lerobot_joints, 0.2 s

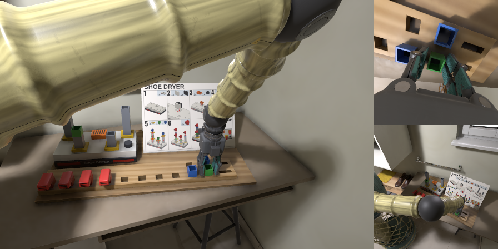R joints 116 45 20 94 -66 -41 -2, 736 -462 57, 1 0 -100, 48 -88 0, 44. Torso joints 713. Camera 72 -561 633, 83 24 -51, 32 -95 6
{"j1.pos": 116.5, "j2.pos": 44.7, "j3.pos": 20.5, "j4.pos": 93.8, "j5.pos": -66.3, "j6.pos": -41.1, "j7.pos": -2.2, "grip.pos": 40, "t1.pos": 712.9}

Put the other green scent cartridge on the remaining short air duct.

{"j1.pos": 116.5, "j2.pos": 44.7, "j3.pos": 20.4, "j4.pos": 93.9, "j5.pos": -66.3, "j6.pos": -41.2, "j7.pos": -2.2, "grip.pos": 24, "t1.pos": 712.8}
